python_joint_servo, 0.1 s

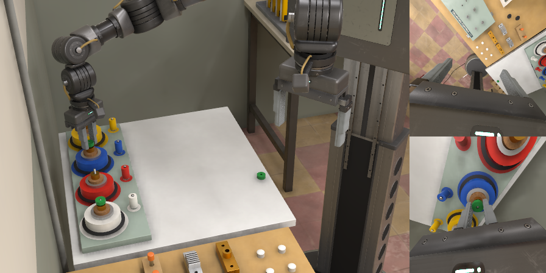R joints 53 55 -55 50 -80 -18 166, 496 -598 100, 0 0 -100, 100 3 0, 24. L joints 126 6 -126 73 -71 43 152, 603 142 467, 0 0 -100, 0 -100 0, 110. Torso joints 935. Base. Camera 1431 542 1041, -66 -51 -54, -60 80 -3
right.servo_j([0.930, 0.958, -0.955, 0.878, -1.393, -0.308, 2.891])
right.gripper.move(0.024)
left.servo_j([2.195, 0.111, -2.202, 1.271, -1.243, 0.749, 2.655])
left.gripper.move(0.110)
torso.move(0.935)
base.move(0.000, 0.000, 0.000)

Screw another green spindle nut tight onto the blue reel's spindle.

right.servo_j([0.932, 0.960, -0.960, 0.882, -1.393, -0.305, 2.864])
right.gripper.move(0.039)
